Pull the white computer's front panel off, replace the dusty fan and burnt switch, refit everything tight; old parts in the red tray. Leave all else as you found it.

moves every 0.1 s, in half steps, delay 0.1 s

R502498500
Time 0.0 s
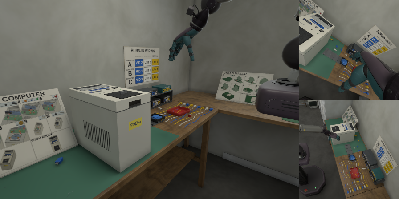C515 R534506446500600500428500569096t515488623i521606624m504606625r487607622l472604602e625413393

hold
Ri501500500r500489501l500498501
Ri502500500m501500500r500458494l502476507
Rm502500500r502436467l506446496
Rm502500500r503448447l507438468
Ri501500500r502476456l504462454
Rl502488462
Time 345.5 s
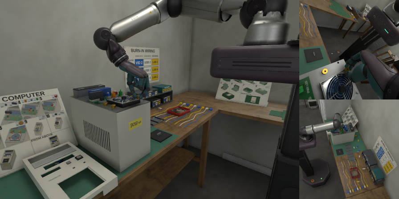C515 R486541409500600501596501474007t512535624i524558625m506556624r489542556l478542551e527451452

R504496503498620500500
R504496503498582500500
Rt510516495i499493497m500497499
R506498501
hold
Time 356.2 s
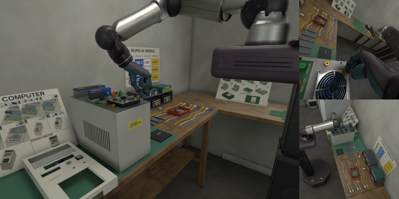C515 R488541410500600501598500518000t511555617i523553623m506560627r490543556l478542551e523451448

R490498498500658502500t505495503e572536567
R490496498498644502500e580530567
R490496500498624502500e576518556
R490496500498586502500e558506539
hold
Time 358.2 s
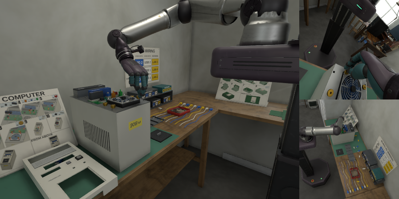C515 R488538409501600500568499427000t513549620i524551625m506555627r490541561l479540555e539453461

hold
R504492499
hold
Rm500496498
hold
Rt501496501
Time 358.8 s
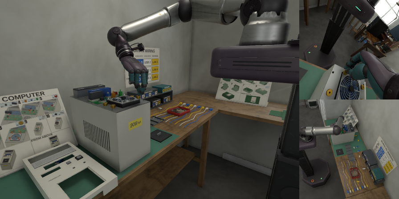C515 R488537409501600500568499427000t513548621i524551625m506554627r490541560l479540555e540452461

Rt501494501i500502500m500498498r500500501l500500501
Rt501487502i501508501m500505499r500500502l500500502
Rt501480503i500514501m500512499l501498503
Rt500482502i500514500m500513500r500500502l501498503
R502498500t500489501r500500502l500499503
R502496500500500502500
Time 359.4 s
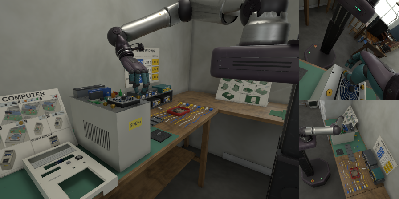C515 R488537409501600500568499427024t514527623i524566626m506566626r490541563l479538558e540452461

R502492502500484502500r500500502
R499490504500460502500r500500502
R496490511500426502500t501500501i499500500
R491492519502394502500t501501501i499499500m500499499
R485494526502372500500r500499501
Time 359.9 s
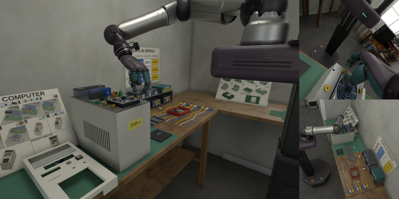C515 R487535411499600500588500452027t515526624i524567626m506567626r490541566l478539559e534452457

R482494531502360498500e431472439
R480496535502354498500e441446433
R479496539500352498500e456430436
R479496541502352498500
R481496541502352498500
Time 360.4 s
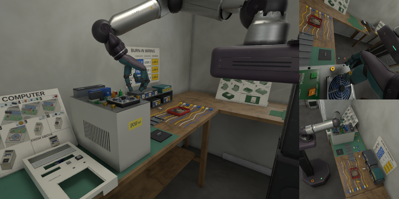C515 R483535417499600499589501545025t515527624i524566626m506566625r490540566l478539559e524443446

R481498539502350498500
R484498536502350498500
R487498528502350500500
R492498521502350500500e571452526
R496500511500350500500e585454535
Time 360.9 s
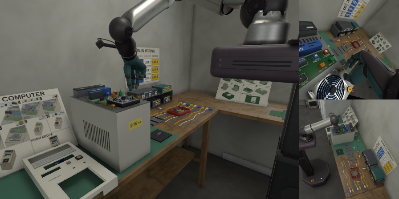C515 R479535424500600500510500599025t515527624i524566626m506566625r490540566l478539559e531432446

R501504506500352500500e598460541
R504506501500364500500
R507512497500382500500
R507510495500416500500e564490527
R507508495500450502500e541498519
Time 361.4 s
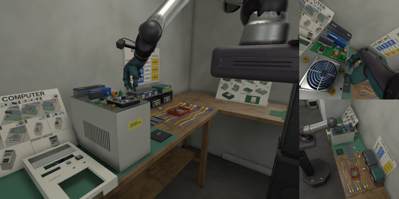C515 R478536425501600500431500572025t515527624i524566626m506566625r490540566l478539559e547426453

hold
hold
hold
hold
R502502500
R500514502
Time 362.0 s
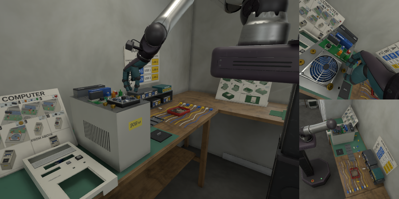C515 R479537425500600500424500565025t515527624i524566626m506566625r490540566l478539559e550427454

R498528502
R498540502
R500544500
R502532500
hold
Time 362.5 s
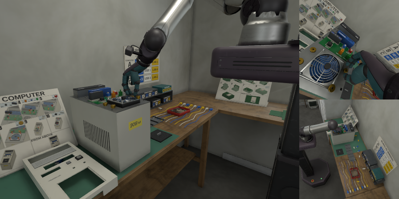C515 R478543425500600500424500565025t515527624i524566626m506566625r490540566l478539559e546432456

hold
hold
hold
Rt500505500i500494500m500496500
hold
Ri500494500m500496500
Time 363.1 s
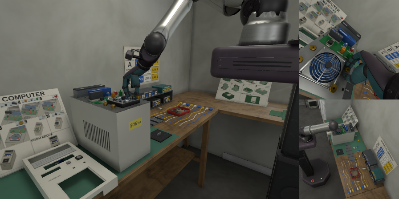C515 R478545425500600500424500565021t515529624i524564626m506565625r490540566l478539559e546433456

R502500500500498500500t500504500i500494500m500496500
Rt500504500i500494500m500496500
R502500500500500500500t500504500i500494499m500496500
Rt500499500i500498499m500495500
R502498498500500500500t500504499i499497499m500499500
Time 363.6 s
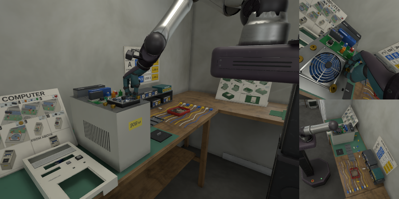C515 R478545425500600500424500565010t515533625i524556626m506559625r490540566l478539559e546433456

Rt501510497i499495498m500498498r500501498l501501498
R502496498t501515495i499493498m500497497r500500497
R502486500t501511497i499494498m500497498l501501497e508494501
R502470500m500495498r500500497e515482496
R504456501i498493498r500500497l500500498
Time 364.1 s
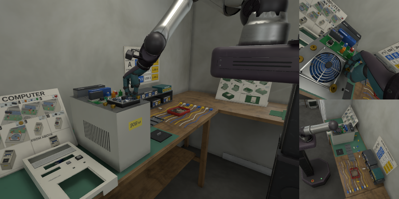C515 R478544425500600500423500564008t515535624i524556626m507559625r491540564l479540557e547432456

R502448498500496500500l500500498
R502456498500476500500t502510497r500500497l500500498
R498468498500450500500
R496482499500414500500i499494498m499496499r500500497l500501498e564468503
R494490499500386500500e558460492
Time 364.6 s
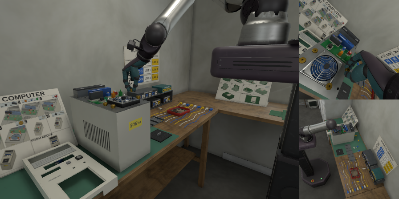C515 R478536425500600500415500552008t515534624i524556626m507559625r491540560l479540554e555424454

R494494497500372500500t502513496i498493497m499495498r499501498l500501498e528444466
R490494496500370502500t502514496i498492497l500501498
R487494496499370504500m500494497r500501499
R483492495497364504500i498492497r500501499
R485492495498358502500
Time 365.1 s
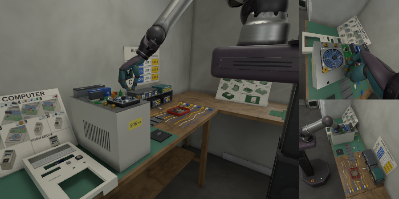C515 R475536424500600501404500471007t515535624i525556626m506558625r490541557l478542551e551412443

R489494496500354498500
R492498497501354496500t503514495r500501499
R492500497503352496500
R492502499503352496500e408570490
R492502499502352498500e406572482
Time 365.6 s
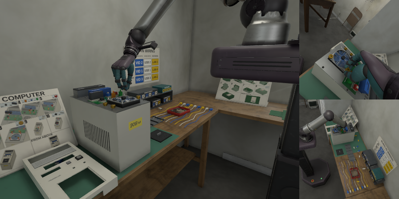C515 R472535423499600500471500404007t516535624i524556626m506558625r490542556l478542551e535420439

R492502499501354496500
R494500499501354496500
R496502499501354496500
R500504500502352498500
R500508498502364498500
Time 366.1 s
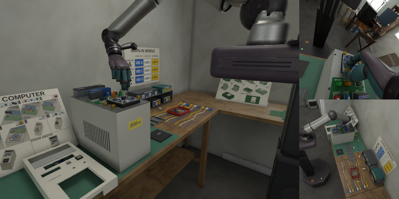C515 R471535423499600500564500423007t516535624i524556626m506558625r490542556l478542551e519431433

R500512498502384498500
R500510500502418498500
R502508500500452498500
hold
R504500501500492500500
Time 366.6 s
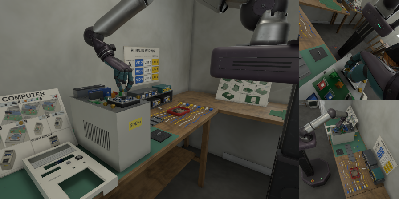C515 R470537423500600500597500477007t516535624i524556626m506558625r490542556l478542551e513433427

hold
R502498498
hold
hold
hold
